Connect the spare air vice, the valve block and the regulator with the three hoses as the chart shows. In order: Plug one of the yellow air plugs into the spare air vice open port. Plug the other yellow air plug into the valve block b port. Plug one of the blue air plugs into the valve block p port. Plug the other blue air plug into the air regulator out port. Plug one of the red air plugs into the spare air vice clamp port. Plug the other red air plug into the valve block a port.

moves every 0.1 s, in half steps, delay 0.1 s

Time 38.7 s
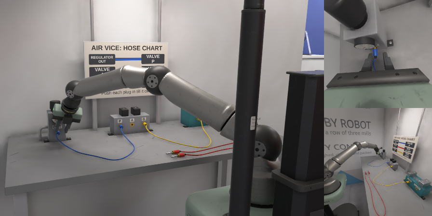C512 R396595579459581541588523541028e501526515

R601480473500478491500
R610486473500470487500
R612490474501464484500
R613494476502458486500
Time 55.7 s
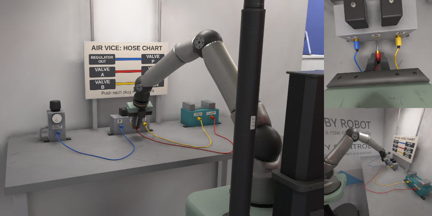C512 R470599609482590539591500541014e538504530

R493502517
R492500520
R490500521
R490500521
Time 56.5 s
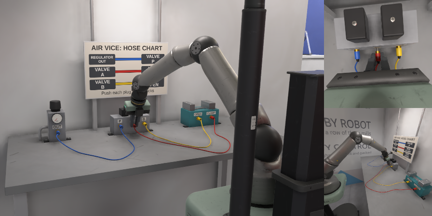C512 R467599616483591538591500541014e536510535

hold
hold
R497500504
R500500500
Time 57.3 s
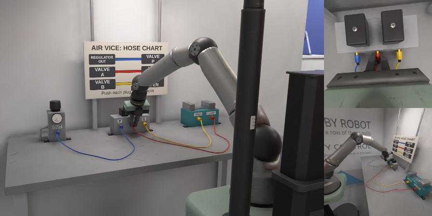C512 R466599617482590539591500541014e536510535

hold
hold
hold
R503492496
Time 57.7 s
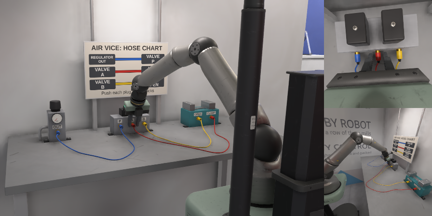C512 R467599616482590539591500541029e536510535

R505480488
R510466479
R516456469
R526444458500500500521
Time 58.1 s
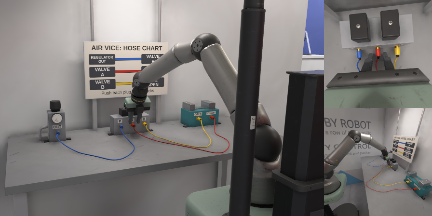C512 R469593612482590539591500541029e539504531

R533432445
R539428435499500498540
R542432433499500498540
R541444441500500500533
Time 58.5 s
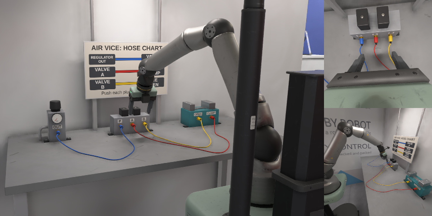C512 R477578599482590540591500541090e548492517

R537456450
R527468461
R519478472
R512488485
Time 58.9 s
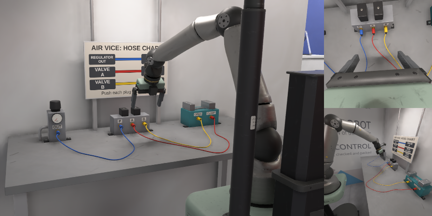C512 R484570590482590540591500541110e554486507

hold
hold
hold
hold
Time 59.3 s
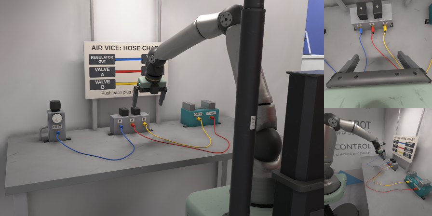C512 R484569589482590540591500541110e555486506

hold
hold
hold
hold
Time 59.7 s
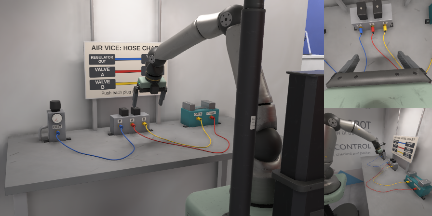C512 R484569589482590540591500541110e555486506

hold
hold
hold
hold
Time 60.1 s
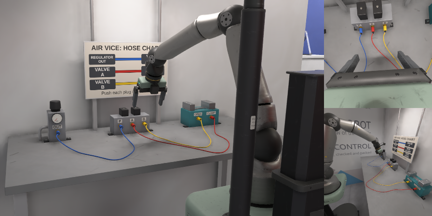C512 R484569589482590540591500541110e555486506

done
